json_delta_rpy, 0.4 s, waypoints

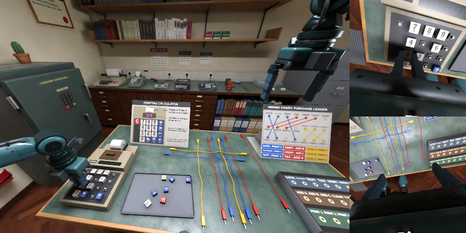R 463 -295 1197, 0 0 -100, 0 -100 0, 110. L 351 384 874, 1 0 -100, -4 -100 0, 18. Base. Camera 119 6 1318, 86 6 -51, 7 -100 0

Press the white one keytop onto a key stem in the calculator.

{"right": {"position": {"x": 0.0, "y": 0.0, "z": -0.2}}, "left": {"position": {"x": 0.0, "y": 0.0, "z": -2.9}, "grip": 0.12}}
